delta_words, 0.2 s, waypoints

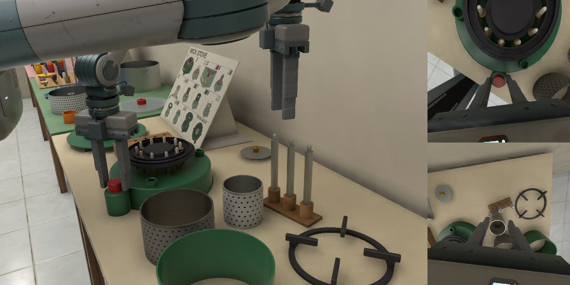R 129 233 763, 0 100 0, 19 0 -98, 54. L -242 402 796, 0 100 0, 95 0 -30, 44. Base. Camera 1274, -2 37 93, 100 5 0

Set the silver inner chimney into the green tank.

R down 1 tipaway 0 L right 3 up 39 away 2 ccw 3 B500500500
